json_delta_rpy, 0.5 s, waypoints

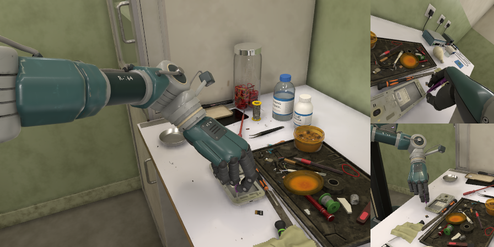R 613 -340 55, 12 -8 -99, 52 -84 13, 14, tips 15 34 122, 23 63 124, 6 63 124, -10 40 64, -21 39 58. Camera 398 -757 447, 26 83 -49, 94 -33 -8

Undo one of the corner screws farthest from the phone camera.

{"arm": {"position": {"x": -0.6, "y": -0.7, "z": -6.8}, "rotation": {"roll": 0.1, "pitch": 0.4, "yaw": -0.2}, "grip": 0.15, "thumb": {"thumb_x": -0.2, "thumb_y": -0.9, "thumb_z": 1.8}, "index": {"index_x": 0.6, "index_y": -1.1, "index_z": 0.5}, "middle": {"middle_x": 0.3, "middle_y": -2.6, "middle_z": 0.7}, "ring": {"ring_x": 0.0, "ring_y": -0.1, "ring_z": 2.1}, "little": {"little_x": 0.0, "little_y": 0.0, "little_z": 1.0}}}
